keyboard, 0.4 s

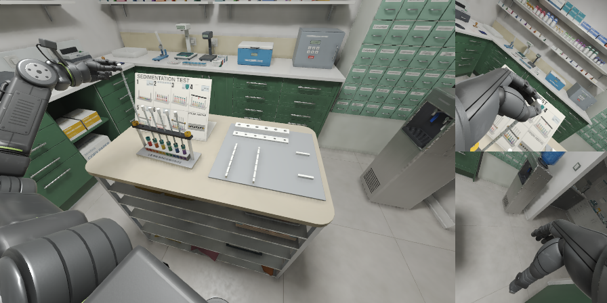R 480 283 49, 0 100 0, 87 0 50, 81, tips 13 -10 103, 18 89 104, 3 90 105, -11 90 102, -24 88 86. L -363 158 593, 87 18 46, 47 0 -88, 7, tips 13 -28 104, 20 -47 106, 5 -48 105, -8 -34 50, -17 -32 46. Base. Head 31 42. Camera 1395, 0 67 74, 100 0 0

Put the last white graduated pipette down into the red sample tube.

L> a2 f11 w2 k1 l3 x7
